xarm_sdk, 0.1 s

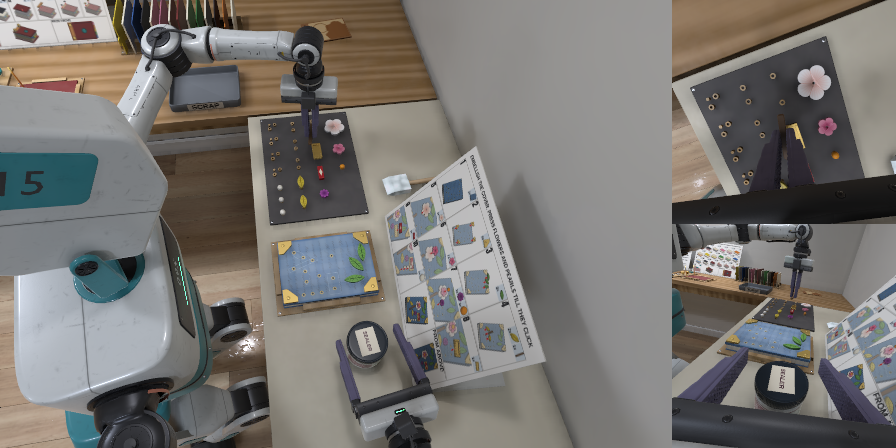R 438 -186 96, 7 95 -31, 100 -7 0, 105. L 509 375 65, 1 0 -100, 92 -38 0, 9. Base. Camera 284 -343 898, 20 45 -87, 94 -35 3
right.set_servo_cartesian([438.2, -186.3, 95.7, 180.0, -72.2, 85.8])
right.set_gripper_position(695)
left.set_servo_cartesian([508.5, 374.9, 64.8, 179.8, -0.3, 67.6])
left.set_gripper_position(57)
base.move(0.0, 0.0, 0.0)

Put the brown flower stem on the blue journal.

right.set_servo_cartesian([438.3, -186.3, 95.6, 180.0, -72.1, 85.9])
left.set_servo_cartesian([487.6, 318.9, 63.8, 180.0, 0.4, 57.6])
left.set_gripper_position(38)
